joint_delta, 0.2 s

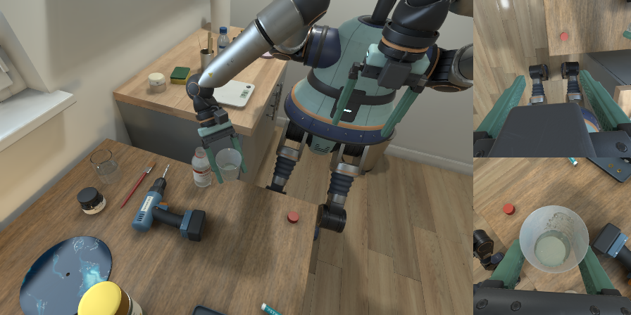R joints 129 -14 139 112 92 74 -128, 460 -250 162, 35 52 -78, 71 -69 -14, 58. L joints 130 5 -100 71 -51 98 -115, 411 -8 368, 0 0 -100, 0 -100 0, 80. Torso joints 282. Camera 840 -119 650, -65 -21 -73, -34 94 4

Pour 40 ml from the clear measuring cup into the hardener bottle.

R452515527419535503449498 L500499500498500501500500
